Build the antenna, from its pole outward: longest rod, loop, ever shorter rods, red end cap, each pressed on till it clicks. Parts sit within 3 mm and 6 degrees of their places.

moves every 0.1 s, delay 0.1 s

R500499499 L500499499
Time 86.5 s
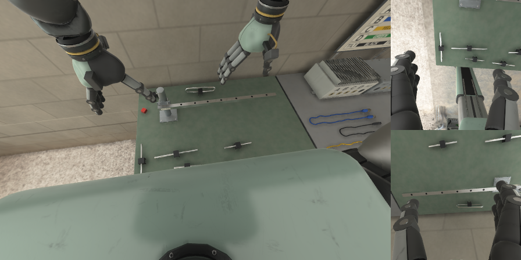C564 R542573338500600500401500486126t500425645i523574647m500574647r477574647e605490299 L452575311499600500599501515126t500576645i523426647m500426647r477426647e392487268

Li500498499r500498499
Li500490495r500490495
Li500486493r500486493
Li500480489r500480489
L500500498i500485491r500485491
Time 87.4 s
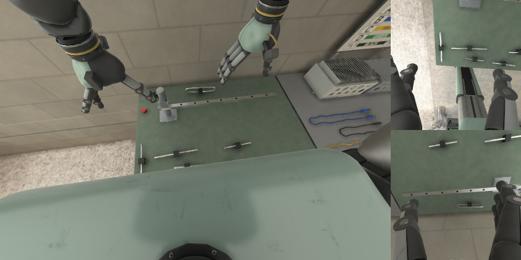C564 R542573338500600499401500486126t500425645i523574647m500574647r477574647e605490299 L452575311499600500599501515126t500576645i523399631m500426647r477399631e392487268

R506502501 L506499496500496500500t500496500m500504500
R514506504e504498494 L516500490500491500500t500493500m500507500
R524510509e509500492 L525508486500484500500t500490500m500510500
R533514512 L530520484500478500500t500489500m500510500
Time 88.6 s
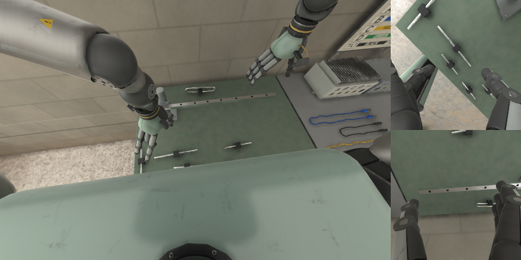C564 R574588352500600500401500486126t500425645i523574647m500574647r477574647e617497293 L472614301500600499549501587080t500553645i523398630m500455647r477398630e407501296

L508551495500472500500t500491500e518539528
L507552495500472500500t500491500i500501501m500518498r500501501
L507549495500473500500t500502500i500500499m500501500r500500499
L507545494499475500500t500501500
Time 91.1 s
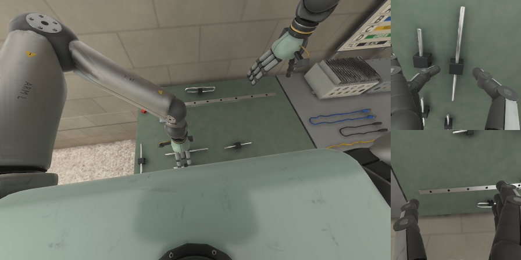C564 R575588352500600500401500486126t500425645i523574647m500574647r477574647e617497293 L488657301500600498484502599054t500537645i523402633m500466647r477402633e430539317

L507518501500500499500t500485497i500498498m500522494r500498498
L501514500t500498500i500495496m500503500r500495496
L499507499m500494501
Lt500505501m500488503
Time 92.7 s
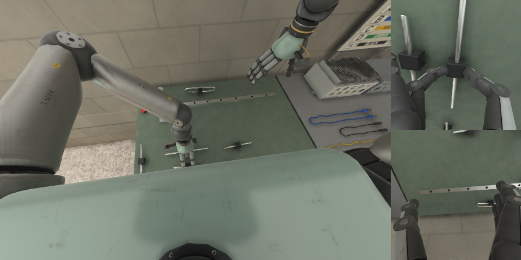C564 R575588352500600500401500486126t500425645i523574647m500574647r477574647e617497293 L491665301501600498484502599025t500522644i523405635m500480645r477405635e434546318

Li500507504m500552461r500507504
Li500504503r500504503
hold
L499497499
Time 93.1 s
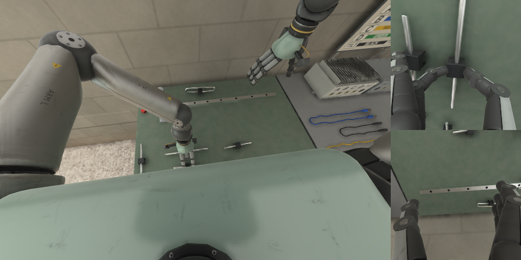C564 R575588352500600500401500486126t500425645i523574647m500574647r477574647e617497293 L491665301501600498484502599024t500522644i523412640m500480645r477413641e434546318

L499488499500499500500e501489500
L499478499500496500500
L497467501501488500500
L493460502501481500500
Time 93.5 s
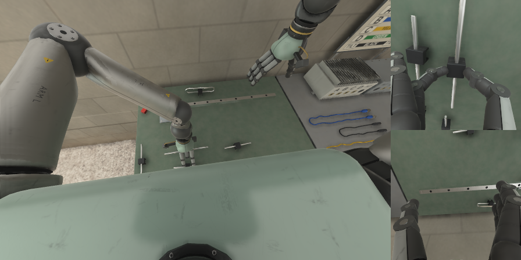C564 R575589352500600500401500486126t500425645i523574647m500574647r477574647e617497293 L491659301501600498479502598024t500522644i523411640m500480645r477411640e434543318

L491456503500478501500
L491454504500477501500e481468492
L491453505500476500500e480468489
L489455505500476500500e479470487
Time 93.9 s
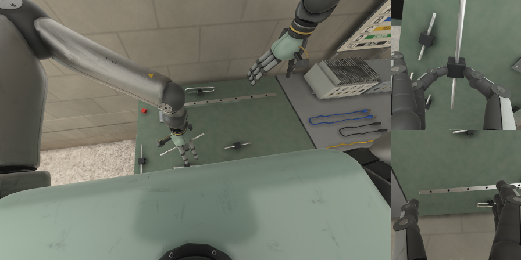C564 R575588352500600500401500486126t500425645i523574647m500574647r477574647e618497293 L488639304501600499448501585024t500522644i523411640m500480645r477411640e426530315

L486461507500478500500
L484469508500481500500
L483483509500485500500
L485494508500489500500
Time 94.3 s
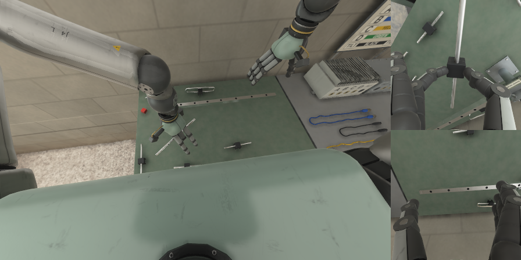C564 R575588352500600500401500486126t500425645i523574647m500574647r477574647e617497293 L482624308501600500424501565024t500522644i523411640m500480645r477411640e416519310

L491499505
hold
L499499499
hold
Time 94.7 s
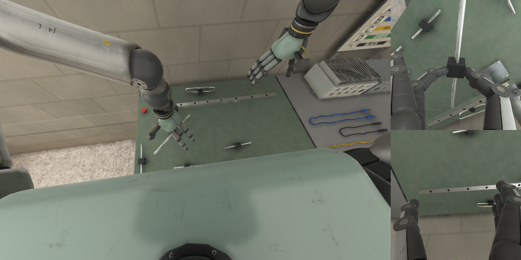C564 R575588352500600500401500486126t500425645i523574647m500574647r477574647e618497293 L479624310501600500420501559024t500522644i523411640m500480645r477411640e412518308

B500499500
B503493500
B507482500
B512469500
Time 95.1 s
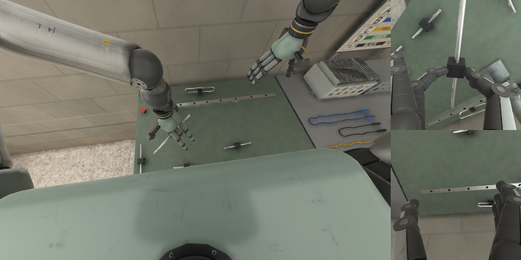C564 R575587352501600500401501486126t500425645i523574647m500574647r477574647e618497293 L479623310502600500420501560024t500522644i523411640m500480645r477411640e412518308

B516458500
B519450499
B520445499
B521443500
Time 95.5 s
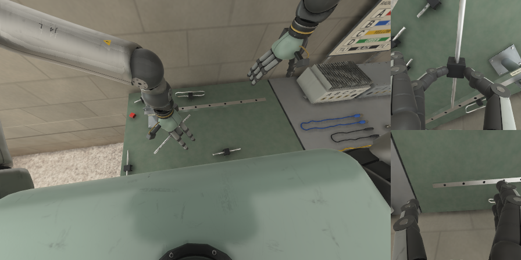C564 R575588352500600500401500486126t500425645i523574647m500574647r477574647e615497292 L479624310501600500420501560024t500522644i523411640m500480645r477411640e409519306

B521445500
B519450500
R496498497500500500500 B516457500
B513465500
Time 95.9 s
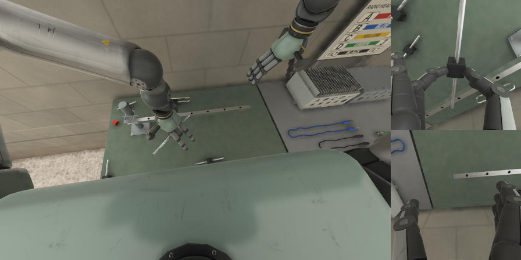C564 R574588352500600500401500486126t500425645i523574647m500574647r477574647e614497291 L478623309501600500420501560024t500522644i523411640m500480645r477411640e408518306

B509476499
B504488500
hold
hold
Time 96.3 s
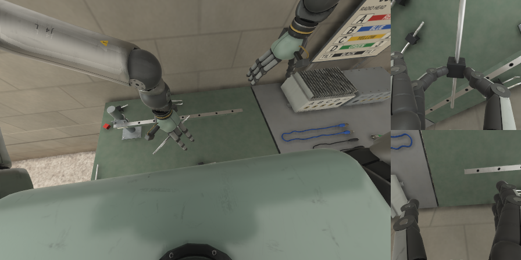C564 R574588351499600500401499486126t500425645i523574647m500574647r477574647e616497292 L478623309501600499420501560024t500522644i523411640m500480645r477411640e409518306

hold
hold
hold
hold
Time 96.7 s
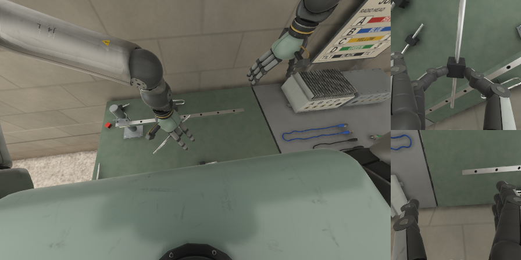C564 R575588352500600500401500486126t500425645i523574647m500574647r477574647e619497293 L479623310501600500420501560024t500522644i523411640m500480645r477411640e412518308

hold
hold
hold
L490499503500495500500
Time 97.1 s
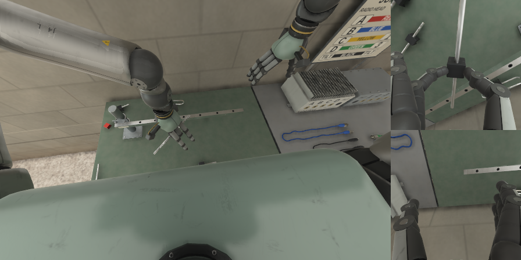C564 R575588352500600500401500486126t500425645i523574647m500574647r477574647e618497293 L479623309501600500420501560024t500522644i523411640m500480645r477411640e411518307

L483499510500490500500
L474500516500485500500
L467500520501482500500
L463500521501479499500
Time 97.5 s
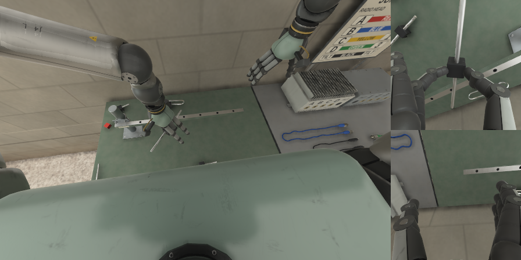C564 R575588352500600500401500486126t500425645i523574647m500574647r477574647e618497293 L470624315501600500411501545024t500522644i523411640m500480645r477411640e405519305

L461500522501478499500
L461500523500478500500e476504484
L463501523500478500500e479503485
L465501521501479500500e481504486
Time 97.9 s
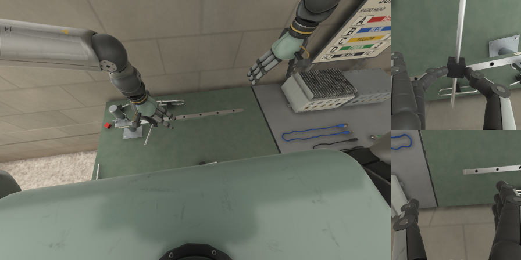C564 R575588352500600500401500486126t500425645i523574647m500574647r477574647e618497293 L454624325502600501401502514024t500522644i523411640m500480645r477411640e393522297

L469501519501482500500e484504488
L476501514501486500500
L483500509500490500500
L491499504500495500500
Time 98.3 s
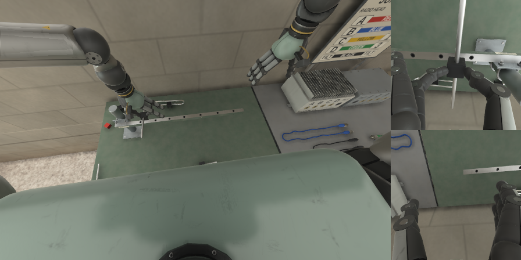C564 R575588352500600500401500486126t500425645i523574647m500574647r477574647e618497293 L442625333502600502401502489024t500522644i523411640m500480645r477411640e385523292

L497499501
hold
hold
hold
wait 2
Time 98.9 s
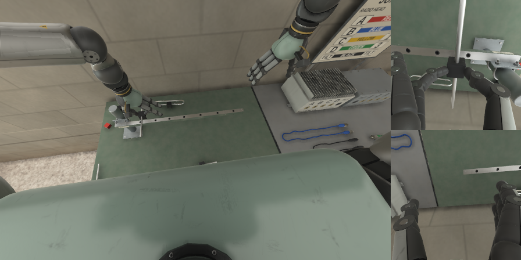C564 R575588352500600500401500486126t500425645i523574647m500574647r477574647e618497293 L440625334502600502401502486024t500522644i523411640m500480645r477411640e384524291

L501500499
hold
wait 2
L491502495500499500500
L483506492500499499500
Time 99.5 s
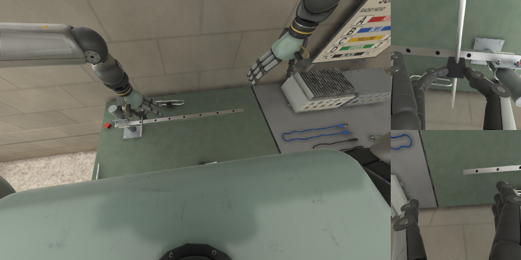C564 R575588352500600500401500486126t500425645i523574647m500574647r477574647e618497293 L441625334502600502401502486024t500522644i523411640m500480645r477411640e385524291

L482510492
L486511494
L493511497
L498511498
